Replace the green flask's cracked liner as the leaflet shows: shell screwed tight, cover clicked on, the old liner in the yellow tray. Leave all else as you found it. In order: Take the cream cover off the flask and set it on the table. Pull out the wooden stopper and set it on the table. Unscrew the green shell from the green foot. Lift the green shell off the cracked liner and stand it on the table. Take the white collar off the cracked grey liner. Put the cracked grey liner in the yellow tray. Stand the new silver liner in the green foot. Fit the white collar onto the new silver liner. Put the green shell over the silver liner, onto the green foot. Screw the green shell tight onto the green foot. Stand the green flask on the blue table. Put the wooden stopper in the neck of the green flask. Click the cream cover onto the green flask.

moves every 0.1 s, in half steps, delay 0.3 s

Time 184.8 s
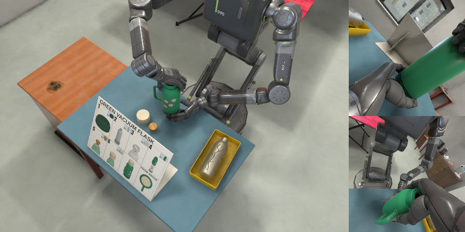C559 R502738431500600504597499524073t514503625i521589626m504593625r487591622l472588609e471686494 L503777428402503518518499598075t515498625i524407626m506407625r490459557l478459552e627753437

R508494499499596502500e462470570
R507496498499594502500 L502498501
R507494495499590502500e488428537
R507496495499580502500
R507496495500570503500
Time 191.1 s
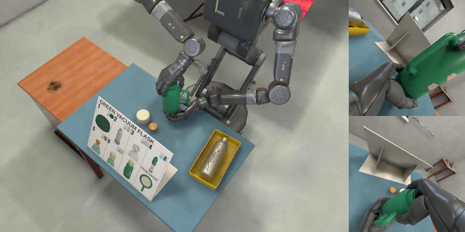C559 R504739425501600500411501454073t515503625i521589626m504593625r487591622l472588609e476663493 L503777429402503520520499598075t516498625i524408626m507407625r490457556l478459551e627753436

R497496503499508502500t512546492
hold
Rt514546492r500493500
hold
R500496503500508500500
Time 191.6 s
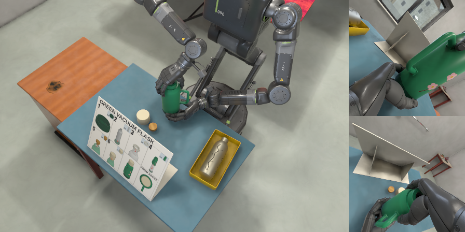C559 R504739425501600500408501461073t511503625i522588626m505593625r488592622l472588609e477663491 L503777429402503521520499598075t516498624i524408626m507407625r490457556l478459551e627753436

R499496502500512500500t515546491m498485498
R499496502500520503500 Lt506454493m498523496
R499496502500526503500e519500482
R499496502500528503500
R497494503499524502500t517546491i497477498r499493500
R497496503499520502500t520547491
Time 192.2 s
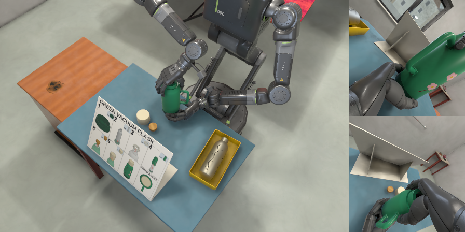C559 R504739425501600500406501467072t512503625i522587625m505593625r488592622l472588609e478664490 L503777429402503521521499598076t515498624i524408626m506408625r490457556l478459551e627753436

hold
hold
Rt521547491
hold
hold
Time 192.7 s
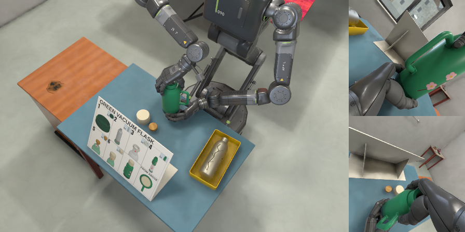C559 R504739425501600499403501476072t511503624i522587626m505593625r487592622l472588609e480664488 L503777429403503522522499598076t515498624i524408626m505408625r490457556l478459551e627753436

R497494503502514501500
R497494503502520501500t521547490
R497496503500524503500
R497496503499524504500
hold
R496496502t513547491m499488499r500495500
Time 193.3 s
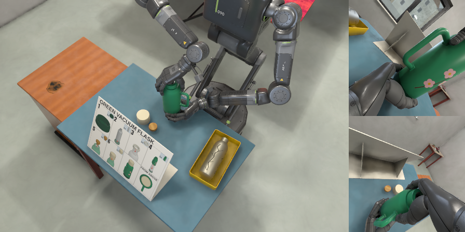C559 R504739425502600500402502481072t519503625i522587626m504592625r487589622l472588609e481664488 L503777429402503522522499598072t517495624i523409626m505409626r490457556l478459551e627753436

hold
Lt504457493m501521496
hold
Lt502478499i499512500m500511498
Lt501500500i499500500m499500500
Lt500501500i500499500m499499500
Rt510547490r501495499 Lt500501500i500499500m500498500
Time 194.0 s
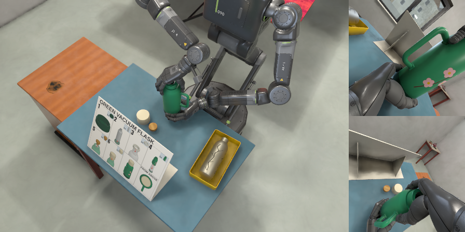C559 R504739425502600500401502487072t517503625i522587626m504592625r486590622l472588609e481665487 L503777429402503522522499598072t517496624i523409626m506409626r490457556l478459551e627753436

Rt498545491i499474497m501488498r502495499 Lt500500501i501499501m500498500
Rt492543492r502495499 Lt500501500i500498500m500498500
Rt490541493 Lt499509500i500492500m500492500r500502503l500500502
Rt489539494i500475498r502495500 Lt499514498i500492499m501485499r501503504l500501503
Rt490541493i500474498 L503498503t499511498i500493498m501489499r501503504l501502506
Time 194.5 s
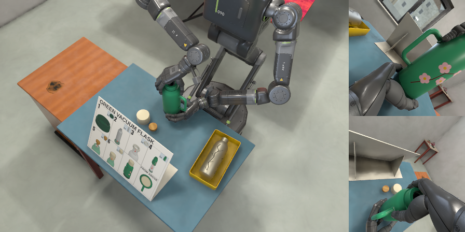C559 R503739425501600500401501490069t531506625i520589626m502591625r486586621l472588609e482665486 L503777428402503519519499598079t517500624i523405625m505406626r490457556l478459551e627753437

Rt492543491i500474497m502487498 L512498502t499504499i501494498m501496500r500501505
L524498499m501501500r500500504l500500503
Rt495544491r502493500 L541498497i501495498r500499503l500500502e534486486
R503494503500496500500 L552498493497500500500i500501500r500500502l500500502
R503494503500488500500 L559498491r500500502
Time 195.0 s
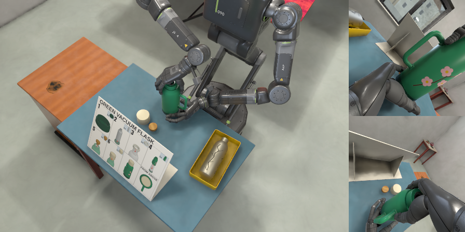C559 R503739425500600500400500490071t521504625i520589626m503592625r486589621l472588609e482665486 L504777428402503518518499598096t516513623i523397625m506393625r490460561l479461556e627753437

R503494503501472498500i499477498r502493500e489486514 L557498492
R503494505501454498500 L551498495i500497499
R505494507500434497500 L538498497
R505494507498414499500e448490555 L526498500
R505494509498402499500e445488566 L513498500
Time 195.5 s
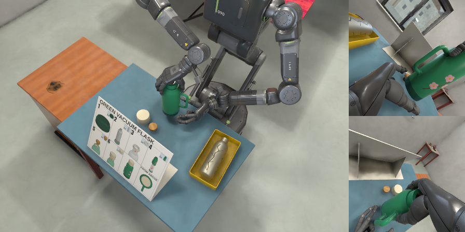C559 R504739425500600500402500481072t517503625i521588626m503592625r487590622l472588609e481664487 L517777426402503518518500598096t515513623i523398625m506394625r490460565l478460559e638749434

R507494511500396497500t498545492m501487499r502493500e444492573
R507494511500392497500e443502577
R506494512500392497500e451504574
R503494513498400499500e469490557
R501494511498416499500e482486542
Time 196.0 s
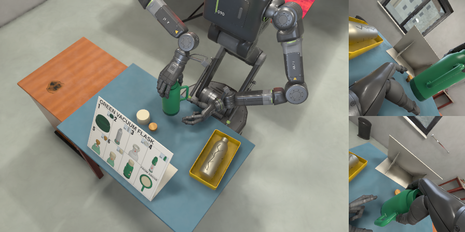C559 R505739426501600501440501420072t516503625i521588626m504592625r487590622l472588609e469662501 L523778426402503518518500598096t515513623i523396625m506394625r490460566l478460559e643747434

R499492507498428499500e489494527
R499494507500434497500
R498494506498436499500e477550520
R498494506498438499500e473582514
R497494507498438499500t501545492r501493500e479602506 L500498503
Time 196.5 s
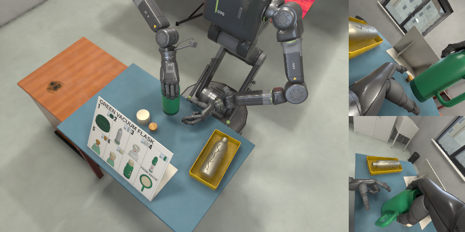C559 R506739429501600502517502401072t514503625i521588626m504593625r487591622l472588609e461661513 L522778426402503518518500598096t515513623i523396625m506394625r490460566l478460559e643747434

R495496509500426500500e491606495
R494494508500414500500
R495496506498414499500
R497492503498424499500
R499494504497444500500
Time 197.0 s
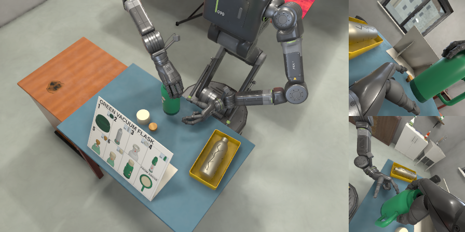C559 R505739430502600503567501426072t514504625i521588626m504593625r487591622l472588609e456681516 L522777426402503518518500598096t515513623i523396625m506394625r490460566l478460559e643747434

R499494504497462500500
R499494504500480500500
hold
R500494500499500502500t502545492i499476498m501486498
hold
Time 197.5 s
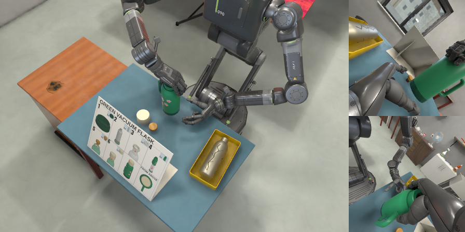C559 R504739431501600503597500475072t514504625i521588626m504593625r487591622l472588609e461689507 L522777426402503518518500598096t515513623i523396625m506394625r490460566l478460559e643747434

hold
hold
hold
hold
R499490494
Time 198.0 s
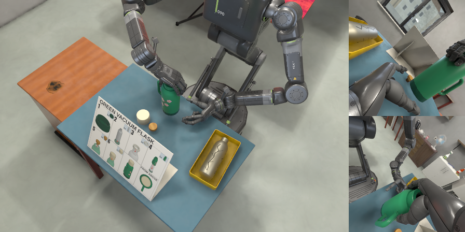C559 R504739431501600503597500478072t514504625i521588626m504593625r487591622l472588609e462690506 L522777426402503518518500598096t515513623i523396625m506394625r490460566l478460559e643747434

R498484483497498500500
R497476462494496498500t503545492
R495472445494496498500e531490455
R496476438494498498500e537488448
R497486436494498501500e544492445 L502498501
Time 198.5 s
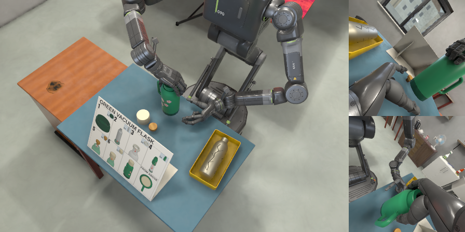C559 R503738429501600502598500478072t514504625i521588626m504593625r487591622l472588609e462689505 L522777426402503518518500598096t515513623i523396625m506394625r490460566l478460559e643747434

R503500438494500501500e547500445 L507494498500498497500
R505510440e555504441 L513490493498498493500
R510524443497502503500e560510445 L524484483497496487500
R513532449499504504500e564512443 L530476475498494483500
R520538457500504503500e565516452 L535472469499492479500
